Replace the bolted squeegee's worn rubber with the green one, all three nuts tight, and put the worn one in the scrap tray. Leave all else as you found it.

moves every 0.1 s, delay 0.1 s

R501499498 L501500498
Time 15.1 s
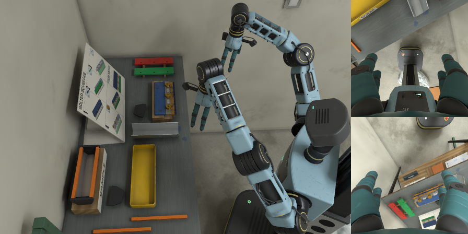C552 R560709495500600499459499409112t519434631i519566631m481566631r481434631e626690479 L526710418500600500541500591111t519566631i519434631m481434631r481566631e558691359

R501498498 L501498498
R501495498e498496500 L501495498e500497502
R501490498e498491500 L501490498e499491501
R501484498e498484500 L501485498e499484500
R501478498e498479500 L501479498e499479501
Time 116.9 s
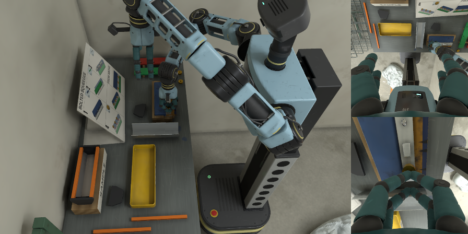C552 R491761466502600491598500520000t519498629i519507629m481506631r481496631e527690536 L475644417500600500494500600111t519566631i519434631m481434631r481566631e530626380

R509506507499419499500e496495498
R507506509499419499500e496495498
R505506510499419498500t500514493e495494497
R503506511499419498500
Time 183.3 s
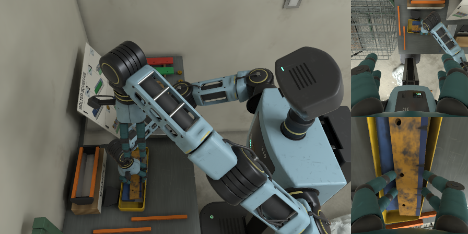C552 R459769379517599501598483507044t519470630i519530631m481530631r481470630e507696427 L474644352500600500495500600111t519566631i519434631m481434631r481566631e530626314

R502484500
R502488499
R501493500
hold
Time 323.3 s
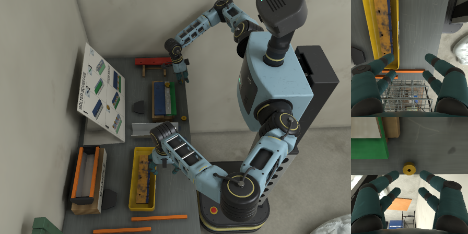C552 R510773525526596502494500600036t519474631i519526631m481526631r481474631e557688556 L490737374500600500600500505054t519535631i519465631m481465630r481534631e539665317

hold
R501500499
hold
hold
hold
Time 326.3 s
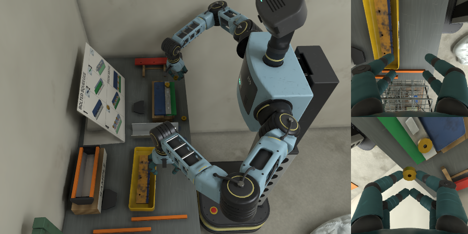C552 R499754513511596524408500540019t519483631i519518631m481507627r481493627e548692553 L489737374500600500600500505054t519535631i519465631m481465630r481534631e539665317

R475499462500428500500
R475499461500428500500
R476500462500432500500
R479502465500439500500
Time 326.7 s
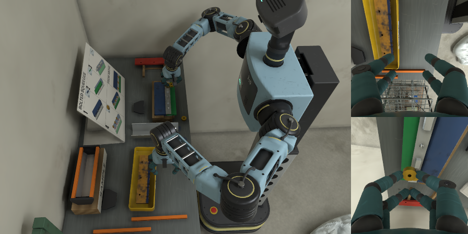C552 R490754500490596524408500461019t519483631i519518631m481507627r481493627e541696548 L490737374500600500600500505054t519535631i519465631m481465630r481534631e539665317

R485507472500454500500
R491514482500471500500
R496515492499485500500
R500511497
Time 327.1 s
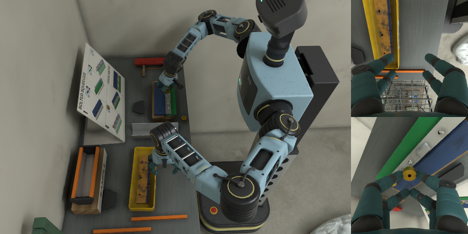C552 R485758493481596519432501427019t519483631i519518631m481507627r481493627e539698546 L490737374500600500600500505054t519535631i519465631m481465630r481534631e539665317

R501505499
hold
hold
hold
hold
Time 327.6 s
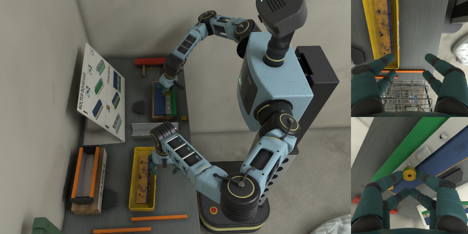C552 R485759492481597517433500426019t519483631i519518631m481507627r481493627e539698546 L490737374500600500600500505054t519535631i519465631m481465630r481534631e539665317

Re496493500
Re493486501
Re491481501
Re491481501
hold
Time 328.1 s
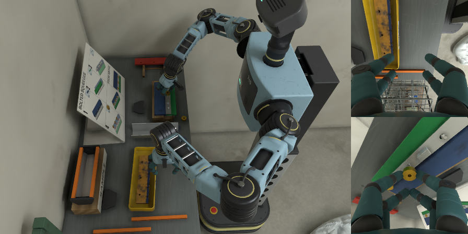C552 R485759492481597517433500426019t519483631i519518631m481507627r481493627e537693547 L490737374500600500600500505054t519535631i519465631m481465630r481534631e539664317

hold
hold
hold
hold
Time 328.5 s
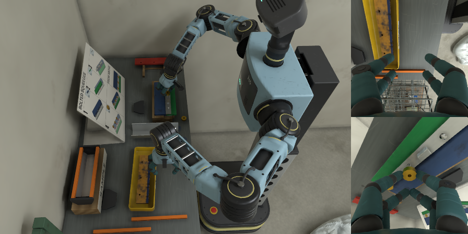C552 R485759492481597517433500426019t519483631i519518631m481507627r481493627e536692547 L490737374500600500600500505054t519535631i519465631m481465630r481534631e539665317

R501500501
R500502502
R500503502
R500504502
R501505501
R501506500
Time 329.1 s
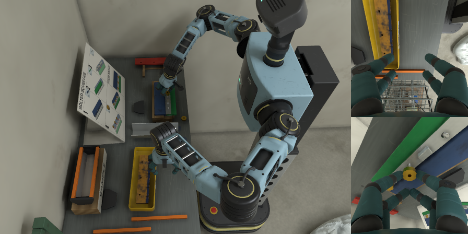C552 R485760493481597517433500426019t519483631i519518631m481507627r481493627e537692547 L490737374500600500600500505054t519535631i519465631m481465630r481534631e539665317

R501506500
R501507500
R501499500
hold
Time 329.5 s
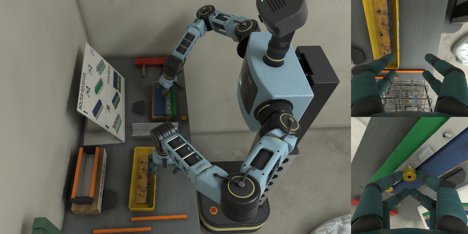C552 R485762493481597517433500426019t519483631i519518631m481507627r481493627e536693547 L490737374500600500600500505054t519535631i519465631m481465630r481534631e539665317

hold
hold
hold
hold
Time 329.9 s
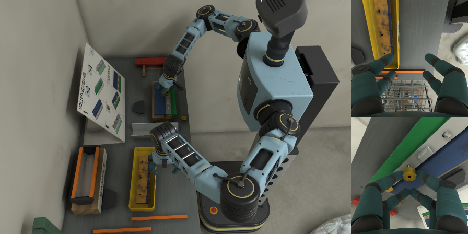C552 R485761493481597517433500426019t519483631i519518631m481507627r481493627e537692547 L490737374500600500600500505054t519535631i519465631m481465630r481534631e539665317

hold
R501498499
R502497499
R502498499
R501500499
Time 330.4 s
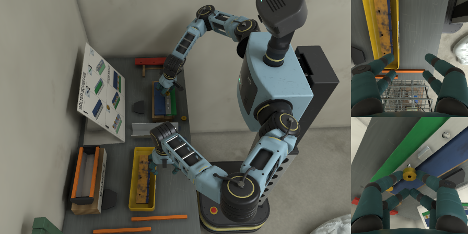C552 R485760493481597517433500426019t519483631i519518631m481507627r481493627e536692547 L490737374500600500600500505054t519535631i519465631m481465630r481534631e539665317

R501503499
R501505499
R501506500
R501506500
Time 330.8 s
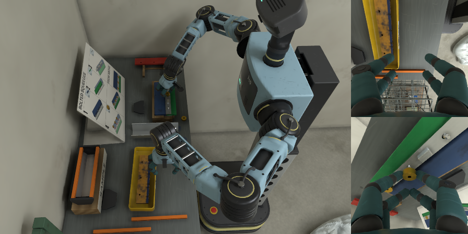C552 R485762493481597517433500426019t519483631i519518631m481507627r481493627e536693546 L490737374500600500600500505054t519535631i519465631m481465630r481534631e539665317

hold
hold
hold
hold
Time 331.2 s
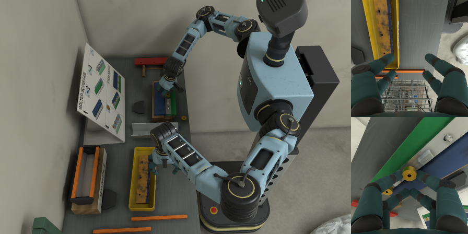C552 R485763493481597517433500426019t519483631i519518631m481507627r481493627e536693546 L490737374500600500600500505054t519535631i519465631m481465630r481534631e539665317

R503500503500525500500
R506500505500550501500
R509500505500570501500
R510500503501576501500
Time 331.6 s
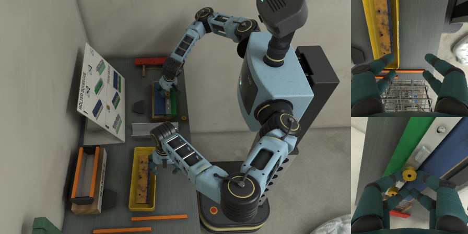C552 R487763494489597523409500459019t519483631i519517631m481507627r481493627e534695544 L490737374500600500600500505054t519535631i519465631m481465630r481534631e539665317

R511500501501578500500
R511500499500578500500
R510500496500579501500
R509500494500579501500
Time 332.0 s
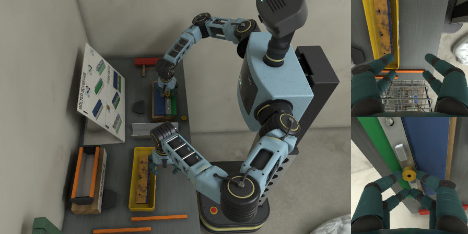C552 R491763494512597523411500545019t519482631i519517631m481507627r481493627e532699541 L490737374500600500600500505054t519535631i519465631m481465630r481534631e539665317

R508500492501579501500
R506500491500578500500
R503500490500578500500
R501500489500578501500
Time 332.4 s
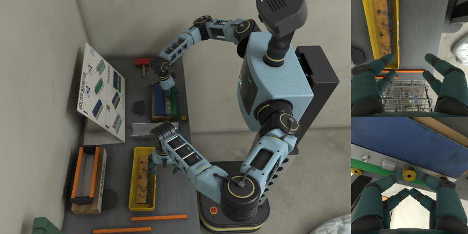C552 R493763490525597506478500598019t518482631i519517631m481507627r481493627e534702541 L490737374500600500600500505054t519535631i519465631m481465630r481534631e539665317

R499500489500579501500
R497500490500579501500
R494500491500578501500
R493500493500578500500
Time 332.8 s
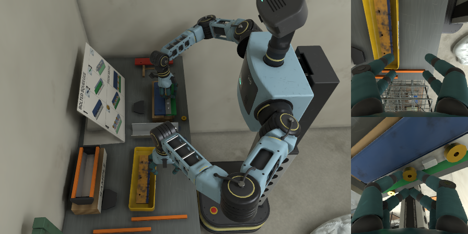C552 R492763487520597485562500578019t518483631i519518631m481507627r481493627e540702545 L490737374500600500600500505054t519535631i519465631m481465630r481534631e539665317

R491500494499578501500
R490500496499578501500
R490500499499578501500
R490500501499578501500
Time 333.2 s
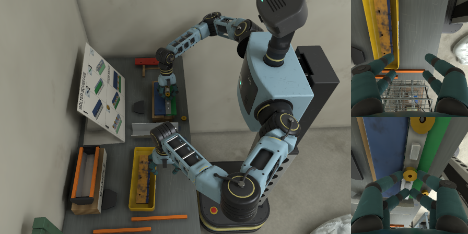C552 R489763485500597475600500501019t519484630i519519631m481507627r481493627e546700549 L490737374500600500600500505054t519535631i519465631m481465630r481534631e539665317

R490500504499579501500
R491500505499575501500
R494500504499554501500
hold
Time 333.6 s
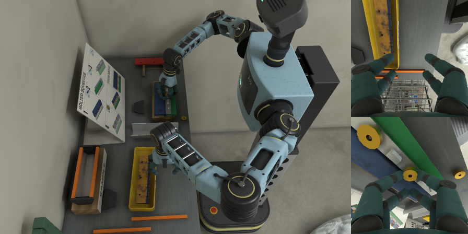C552 R485763487481597483569500427019t519484630i519519631m481507627r481493627e549701550 L490737374500600500600500505054t519535631i519465631m481465630r481534631e539665317

R499500501500511500500
R500500500500503500500
hold
hold
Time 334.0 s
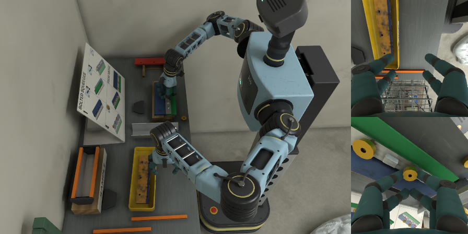C552 R485763487479597484561500421019t519484630i519519631m481507627r481493627e550701550 L490737374500600500600500505054t519535631i519465631m481465630r481534631e539665318

hold
R501499500500500500500
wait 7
Rt500505499i500488496
Rt500501500i500497499m500499500r500501500
Rt500499500i500501500m500501500r500499500
Rt500497499i500504500m500504500r500496500
Rt500495500i500505500m500507501r500493501
Rt500493500i500506499m500512502r500488502
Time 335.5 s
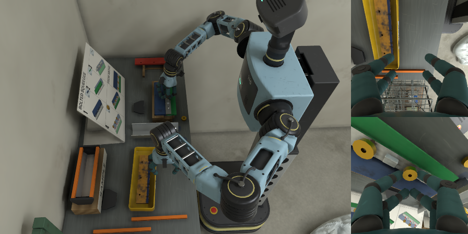C552 R485763487479597484561500421024t519481630i519521631m481509627r481491627e550701550 L490737374500600500600500505054t519535631i519465631m481465630r481534631e539665317

Rt500496501i500503500m500512503r500488503
Rt500498500m500510503r500490503
hold
R501495499502496498500i500501500m500504501
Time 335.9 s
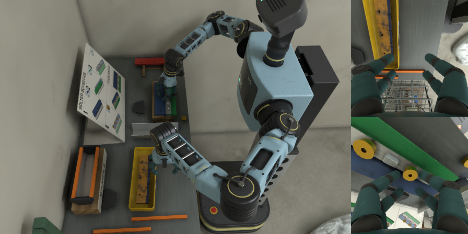C552 R485763487479597484561500421032t519476631i519524631m481521630r481478630e550701550 L490737374500600500600500505054t519535631i519465631m481465630r481534631e539665317

R501491498504493496500i500501500r500498500
R501488498505491495500
R501488498505492495500i500499500r500499500
R502491499503494496500i500499500
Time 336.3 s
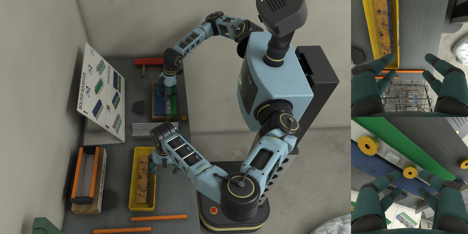C552 R485760487484598487566500425033t519476631i519525631m481524631r481476631e547701549 L490737374500600500600500505054t519535631i519465631m481465630r481534631e539665317

hold
R501498500
hold
hold
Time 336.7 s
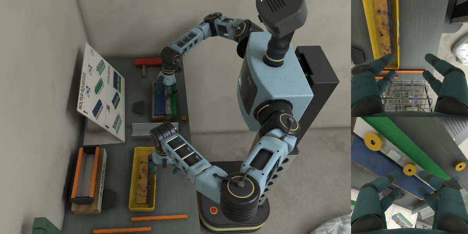C552 R485759486488599488569500428032t519476631i519524631m481524631r481476631e546702548 L490737374500600500600500505054t519535631i519465631m481465630r481534631e539665317

R502500500500496500500i500499500m500499500r500501500
R504499498501477500500t500504500i500495500m500495500r500504500
R507499496502455499500
R509499496503438499500t500504500i500495500m500496500r500504500
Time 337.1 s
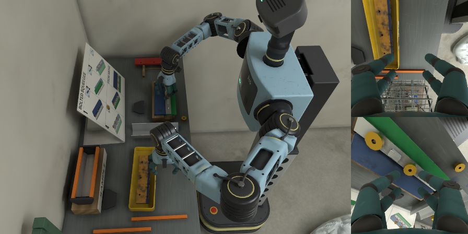C552 R486759486489599487578500437028t519478631i519522631m481522631r481478631e545701548 L490737374500600500600500505054t519535631i519465631m481465630r481534631e539665317

R510499496503430499500t500504500i500495500m500496500r500504500
R511499499503428499500t500504500i500495500m500496500r500504500
R512498501503427499500t500504500i500495500m500496500r500504500
R512498503503427500500t500504500i500495500m500496500r500504500
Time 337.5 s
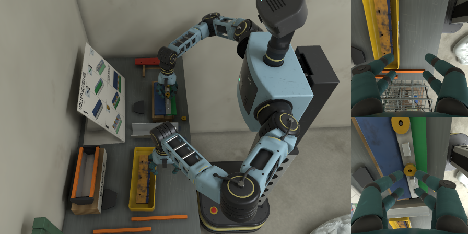C552 R489759485501599487600500509017t519483631i519516631m481517631r481482631e542701547 L490737374500600500600500505054t519535631i519465631m481465630r481534631e539665317

R511498504502427501500t500504500i500495500m500496500r500504500
R509499506501427501500t500504500i500495500m500496500r500504500
R508500508501426500500t500504500i500495500m500496500r500504500
R505500510501426500500t500504500i500495500m500496500r500504500
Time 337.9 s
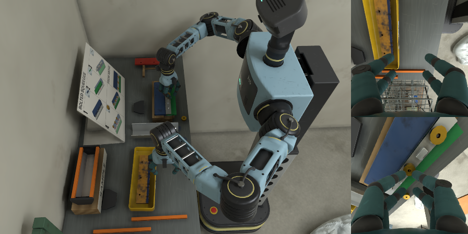C552 R492758487508599494560500580007t519488631i519511631m481513631r481487631e540699546 L490737374500600500600500505054t519535631i519465631m481465630r481534631e539665317

R503500511501427500500t500504500i500495500m500496500r500504500
R501500511500427500500t500504500i500495500m500496500r500504500
R499500511500427499500t500504500i500497500m500496500r500504500
R497500510500426499500t500504500m500496500r500504500
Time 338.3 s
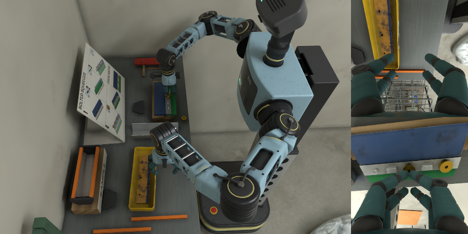C552 R493759491510600502482500598000t519492631i519506631m481508631r481491631e539698546 L490737374500600500600500505054t519535631i519465631m481465630r481534631e539665317

R495501509500427499500t500501500i500498499m500499500r500501500
R493500507500427499500t500512494i500481490m500483491r500517491
R492500505500427500500t500526483i500462471m500464473r500536473
R491500503500426500500t500536469i500452446m500454449r500546449
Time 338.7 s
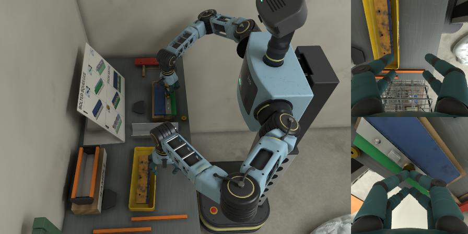C552 R491759493506599509415500553000t519494631i519505631m481505630r481494630e538696546 L490737374500600500600500505054t519535631i519465631m481465630r481534631e539665317

R491500501500426500500t500538466i500452439m500453442r500547443
R490500500501427500500
R491501498501431500500t499536468
R494506498501450500500
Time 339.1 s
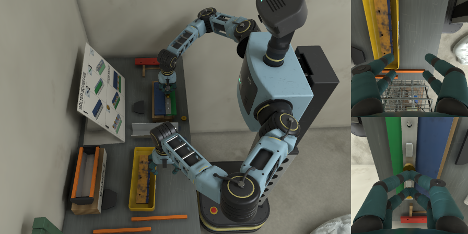C552 R487759494497599510404500473000t519496629i519504631m481504630r481496630e538694547 L490737374500600500600500505054t519535631i519465631m481465630r481534631e539665317

R498510499500476500500
R503509500500514500500
R508508502500546500500
R511507502500568500500t501536468
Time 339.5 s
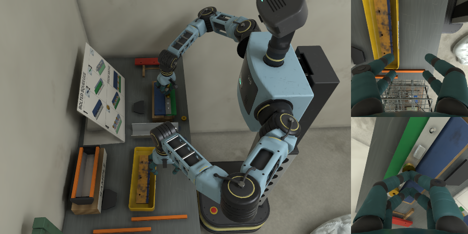C552 R486760494494599509412499453000t518496629i519504631m481504630r481496630e538695547 L490737374500600500600500505054t519535631i519465631m481465630r481534631e539665317

R513507501500577500500
R513507499500580500500i500453440
R512507497501581500500i500453441
R510507495501581499500t499537467
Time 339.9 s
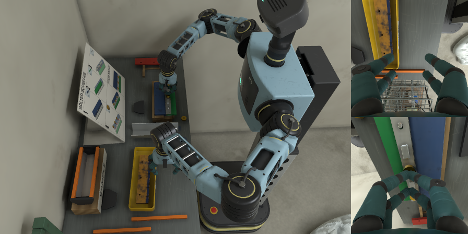C552 R490760493502600509406499533000t520495629i519503630m481504630r481496630e539697546 L490737374500600500600500505054t519535631i519465631m481465630r481534631e539665318

R509507494501581499500
R507507492500581499500e501506498
R505507491500581499500
R502507491500581499500
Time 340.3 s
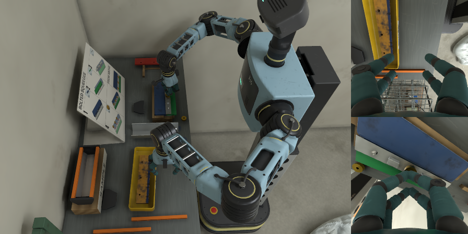C552 R493760490508600503467500595000t519495629i519503630m481504630r481496630e539699546 L490737373500600500600500505054t519535631i519465631m481465630r481534631e539665318

R500507491500581499500
R498506492500581498500
R496506493499581498500
R495506494499581498500
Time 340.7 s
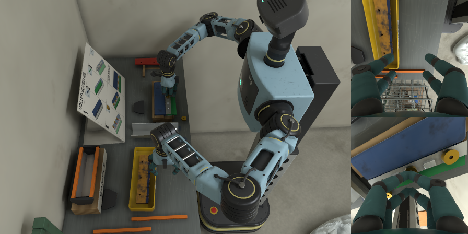C552 R492760487507600495554501584000t519495629i519503630m481504630r481496630e540701546 L490737373500600500600500505054t519535631i519465631m481465630r481534631e539665317

R494506495499581499500
R493507497499581499500
R492506499498581500500
R492506501498581500500
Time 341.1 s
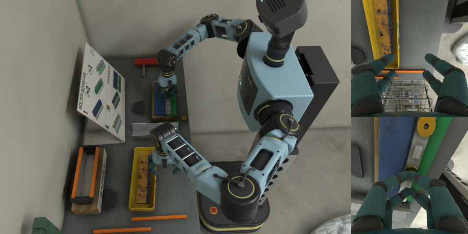C552 R488761485500600491599501510000t519494629i519502630m481504630r481496630e542703546 L490737374500600500600500505054t519535631i519465631m481465630r481534631e539665317

R492506503498581500500i500454442
R493506505498581500500
R494506506498582500500
R496506507498582501500
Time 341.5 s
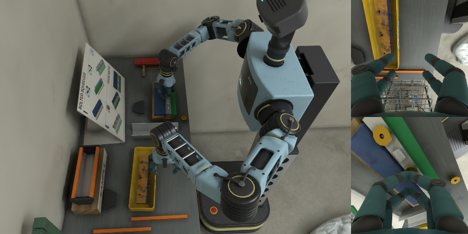C552 R485761487492600494570501429000t519494629i519502629m481504630r481496630e543706545 L490737374500600500600500505054t519535631i519465631m481465630r481534631e539665318

R498506508498581501500
R500506509499581502500
R501506509499577502500
R501506506500557502500
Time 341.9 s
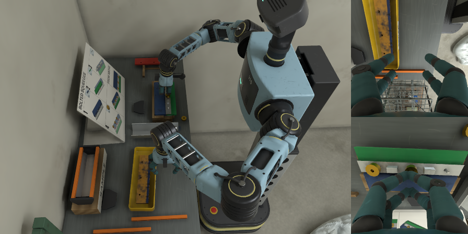C552 R485761491490600502488501401000t519494629i519502629m481504630r481496630e544710543 L490737374500600500600500505054t519535631i519465631m481465630r481534631e539665318

hold
hold
hold
hold
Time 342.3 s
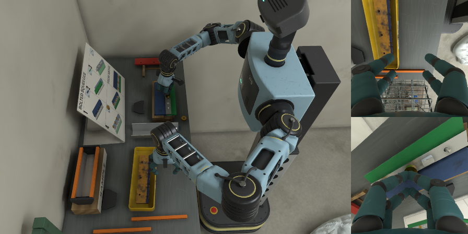C552 R485761492491599506453501412000t519494629i519502629m481504630r481496630e545711542 L490737374500600500600500505054t519535631i519465631m481465630r481534631e539665318

hold
R498501495500477501500t500535472i500456451m500456451r500544452
R497496492500452500500t500532478i500460461m500459461r500541461
R498495489500432500500t500527483i500464469m500464469r500536470
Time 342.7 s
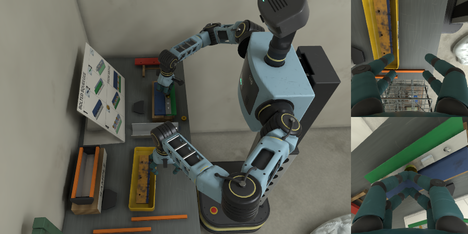C552 R485761492491599504463501407000t519494629i519502629m481504630r481495630e544710542 L490737374500600500600500505054t519535631i519465631m481465630r481534631e539665318

R501496488499424500500t500523487i500467475m500468476r500532476
R505497489499422500500t500521489i500469477m500470479r500529479
R508498490499421500500t500520490i500470479m500472481r500528481
R509499492500421500500t500519490i500472481m500473482r500526483
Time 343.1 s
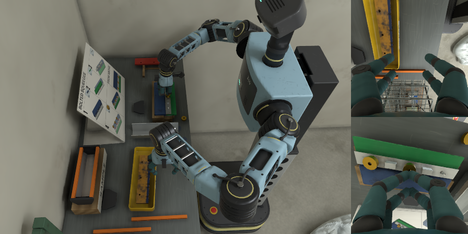C552 R485760487491599496545500411000t519494630i519504631m481505630r481495630e543706545 L490737374500600500600500505054t519535631i519465631m481465630r481534631e539665317

R510500493500421500500t500518490i500472482m500474483r500525484
R511500495500421499500t500517491i500473482m500475484
R512500497500421499500i500473483r500524485
R513499500500421499500i500474483m500476485
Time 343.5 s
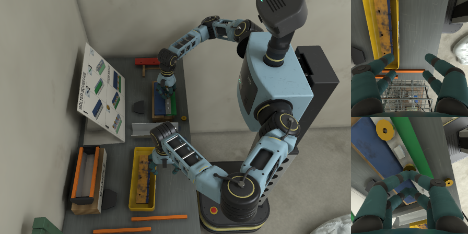C552 R488760485498600490598500479000t519495630i519504631m481505630r481495630e542703546 L489737374500600500600500505054t519535631i519465631m481465630r481534631e539665317

R512499503500421500500t500516491
R511499506500421500500t500516492r500523486
R510500508500421499500i500474484
R508500509500421499500m500477486
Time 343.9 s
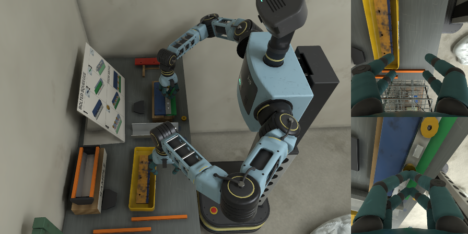C552 R492759486506600492578500563000t519495630i519504631m481505630r481495630e541701546 L490737374500600500600500505054t519535631i519465631m481465630r481534631e539665317

R506500510500421499500
R503499511500421499500
R501499512500421499500
R498499512500421499500
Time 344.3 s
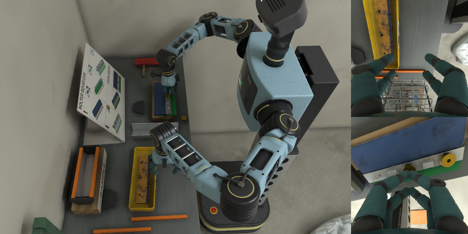C552 R493759490510599500499500600000t519495630i519505631m481505630r481495630e539699546 L490737374500600500600500505054t519535631i519465631m481465630r481534631e539665317

R496500510500421499500
R494500509500421500500
R492499507500421500500
R491499505500421500500
